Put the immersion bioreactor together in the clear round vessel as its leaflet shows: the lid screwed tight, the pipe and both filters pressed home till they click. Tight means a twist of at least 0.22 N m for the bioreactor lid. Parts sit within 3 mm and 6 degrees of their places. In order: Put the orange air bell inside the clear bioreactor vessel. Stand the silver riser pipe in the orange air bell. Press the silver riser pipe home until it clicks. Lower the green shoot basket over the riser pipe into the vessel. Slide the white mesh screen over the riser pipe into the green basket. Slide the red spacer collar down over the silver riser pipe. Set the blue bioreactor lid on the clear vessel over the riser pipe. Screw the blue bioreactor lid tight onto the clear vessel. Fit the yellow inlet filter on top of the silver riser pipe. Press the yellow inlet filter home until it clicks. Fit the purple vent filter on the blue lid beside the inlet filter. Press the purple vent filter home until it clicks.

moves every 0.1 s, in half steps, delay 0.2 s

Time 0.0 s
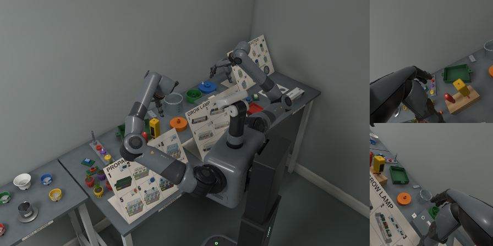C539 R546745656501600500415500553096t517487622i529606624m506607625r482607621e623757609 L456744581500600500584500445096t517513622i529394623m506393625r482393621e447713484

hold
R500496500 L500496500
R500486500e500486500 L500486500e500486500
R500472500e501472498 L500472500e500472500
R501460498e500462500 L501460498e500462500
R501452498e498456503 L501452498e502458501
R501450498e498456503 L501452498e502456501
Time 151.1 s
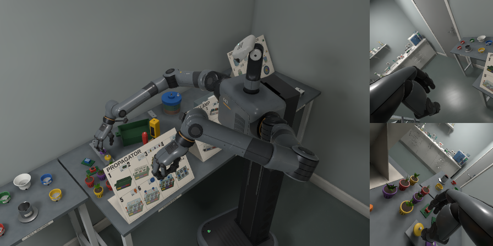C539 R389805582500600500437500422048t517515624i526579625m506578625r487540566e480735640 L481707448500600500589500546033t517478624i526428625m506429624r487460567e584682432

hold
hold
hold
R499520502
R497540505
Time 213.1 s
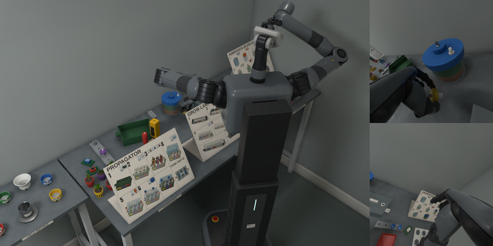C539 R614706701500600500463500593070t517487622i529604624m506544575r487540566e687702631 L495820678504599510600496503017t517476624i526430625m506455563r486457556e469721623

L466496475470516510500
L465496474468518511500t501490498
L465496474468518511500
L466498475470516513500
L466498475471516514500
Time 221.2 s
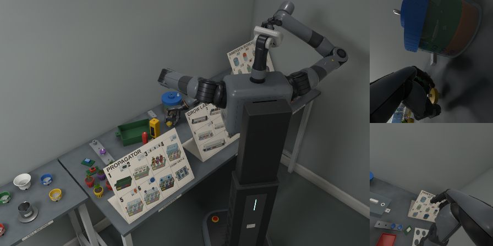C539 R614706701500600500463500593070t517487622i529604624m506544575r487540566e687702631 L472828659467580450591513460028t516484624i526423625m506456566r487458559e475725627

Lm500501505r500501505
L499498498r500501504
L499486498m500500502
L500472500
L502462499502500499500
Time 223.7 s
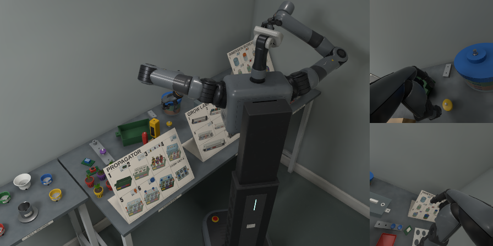C539 R614706701500600500463500593070t517487622i529604624m506544575r487540566e687702631 L472802659500600500598500478030t516486624i526422625m506456575r487460567e453701597

L500500500i500499500m500500501
Lt500506501i501493501m500500510
Lt500515501i501485501m500490530
Lt501523499i502477499m500462546
Lt501521497i502479497m500446540
Lt501514497m500448521
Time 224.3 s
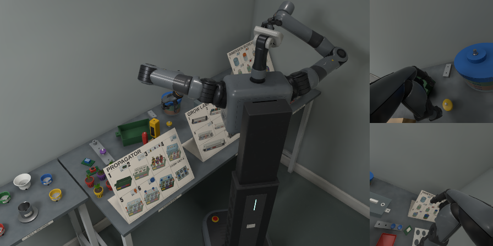C539 R614706701500600500463500593070t517487622i529604624m506544575r487540566e687702631 L472802659500600500598500478039t516491625i527415626m506456586r487460567e453701597

Lm500467503
Lm500485499
hold
Lt500496501i500501501m500500499
L498516497500502500500t500488502i499511502m500507500
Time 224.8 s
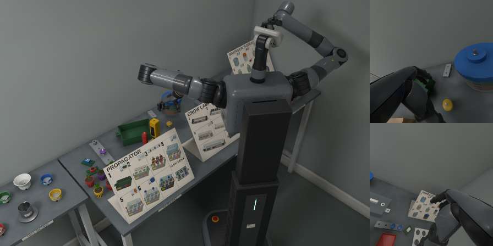C539 R614706701500600500463500593070t517487622i529604624m506544575r487540566e687702631 L472802659500600500598500478096t517513622i529394623m506395625r487460567e453701597

L494544495500508500500i498516502m500512500
L494560495500508500500t500486501i499514501m500513501
L498560497500506500500t500489500i499510499m500512500
L499542498t500490500i499509500m500512500
L500518500t500489500i499510500m500512500
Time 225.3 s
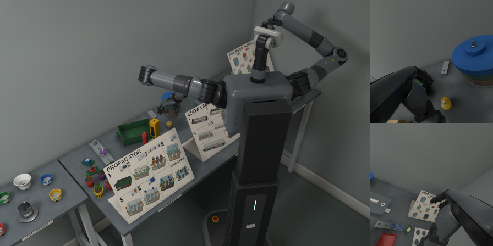C539 R614706701500600500463500593070t517487622i529604624m506544575r487540566e687702631 L471810658500600500597500474078t517501624i528409625m506404625r487460567e454704599

Lt500494500i500505500m500510500
Li500504500m500505500
Lt500498500i500502500m500503500
Lt499502500i500501500m500501500
Lt500497499i500502499m500503499r500500499
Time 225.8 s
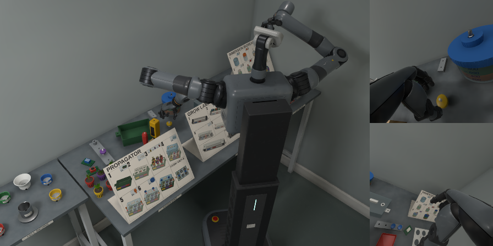C539 R614706701500600500463500593070t517487622i529604624m506544575r487540566e687702631 L471815658500600500596500473052t517488624i527419625m506420625r487460567e454707601

Lt500493499i500504499m500505499r500500497
Lt500498500i500501500m500501500r500500501
Lt499500500m500499500r500500501
Lt500502500
hold
L500506500
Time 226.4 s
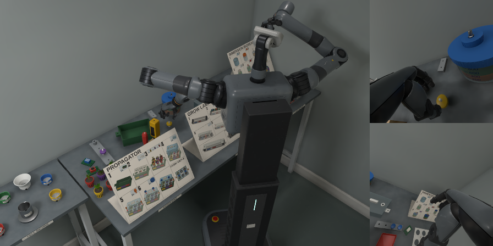C539 R614706701500600500463500593070t517487622i529604624m506544575r487540566e687702631 L471815658500600500596500473046t517485623i526422625m506422624r487460567e454707601

L500524500
L500540500
L498546501
L501544502e510520523
L502536499
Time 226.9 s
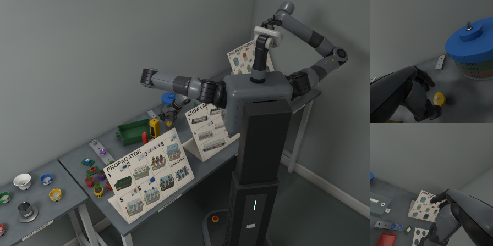C539 R614706701500600500463500593070t517487622i529604624m506544575r487540566e687702631 L471821658500600500596500473047t517485623i526422625m506422624r487460567e455710603

L500524500
hold
hold
hold
L500500500
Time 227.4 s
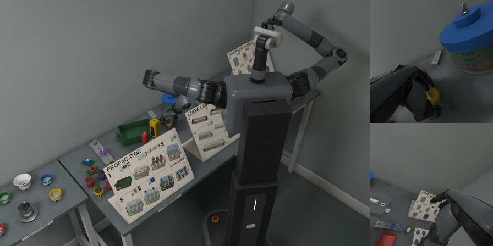C539 R614706701500600500463500593070t517487622i529604624m506544575r487540566e687702631 L471828658500600500596500473047t517485623i526422625m506422624r487460567e457714607

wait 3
Lt500495500i500505500m500504500
hold
L500502500t500495500i500505500m500504500
Lt500496500i500505500m500504500
Lt500497500i500505500m500504500
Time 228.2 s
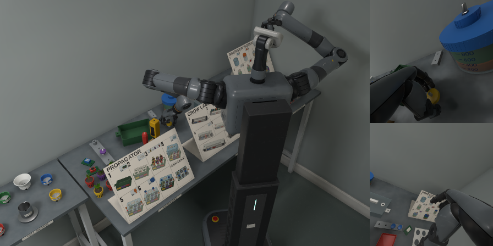C539 R614706701500600500463500593070t517487622i529604624m506544575r487540566e687702631 L471828658500600500596500473039t517481623i526426625m506425624r487460567e457714607

Lt500497500i500505500m500504500
Lt500497500i499505500m500504500
Lt500501500i500501500m500504500
Lm500504500
Lm500504500
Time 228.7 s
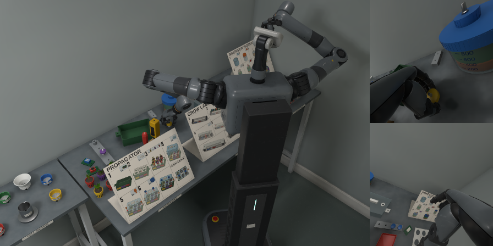C539 R614706701500600500463500593070t517487622i529604624m506544575r487540566e687702631 L471829659500600500596500473031t517479623i525431625m506431624r487460567e457714607

Lt500497500i500503500m500501500
Lt500489499i500506499m500502499r500500498
Lt501487498i499506499m500502499r500500497
Lt501487497i500506498m500504498
L500496500i499507498m500505498r500500497
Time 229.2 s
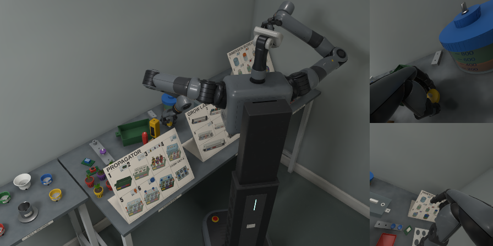C539 R614706701500600500463500593070t517487622i529604624m506544575r487540566e687702631 L471829659500600500596500473029t517479624i525432625m506433624r487460566e457714607

L500490500r500500497
L500484500t501488498
L502480499m500505498r500500497
L500476500t502487497i499508498
L500472500m500506498r500500497
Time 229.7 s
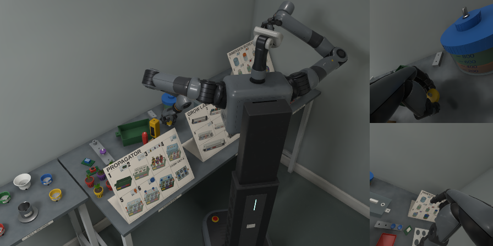C539 R614706701500600500463500593070t517487622i529604624m506544575r487540566e687702631 L471826659500600500596500473029t516478623i525432625m506433624r487460561e457713606

L500478500t502486497r500499497
L500490500
hold
L500500500t501485497i499509498r500499499
Lr500498499
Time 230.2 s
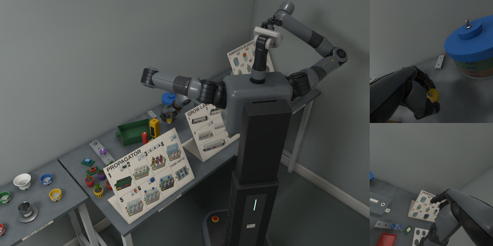C539 R614706701500600500463500593070t517487622i529604624m506544575r487540566e687702631 L471821659500600500596500473028t517478623i525432625m506433624r487459557e456710604

hold
hold
L500498497t502484497m500507498
Lt503483496i499509497
Li499510497
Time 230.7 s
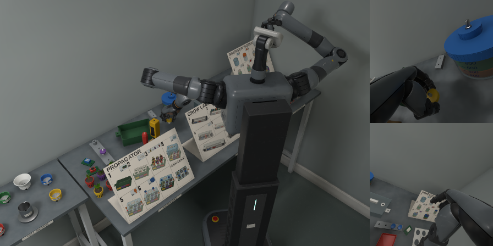C539 R614706701500600500463500593070t517487622i529604624m506544575r487540566e687702631 L471821659500600500596500473028t516477623i525433625m506433624r486457556e456710604

hold
hold
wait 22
E508500
E528501
E559501
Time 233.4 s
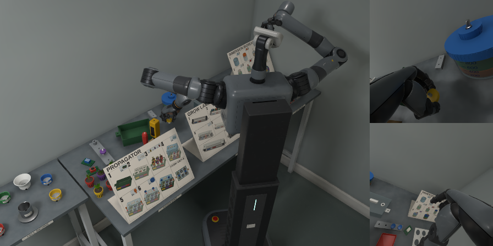C539 R614706701500600500463500593070t517487622i529604624m506544575r487540566e687702631 L471821658500600500596500473028t517477623i525433625m506433624r486457556e455710604

E591501
E620501
E640502
E650502
E649502
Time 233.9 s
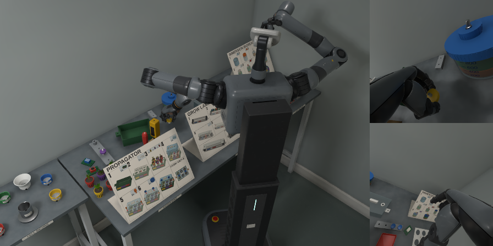C539 R614706701500600500463500593070t517487622i529604624m506544575r487540566e687702631 L471821658500600500596500473028t517477623i525433625m506433624r486457556e455710604

E638502
E617501
E588501
E553501
hold
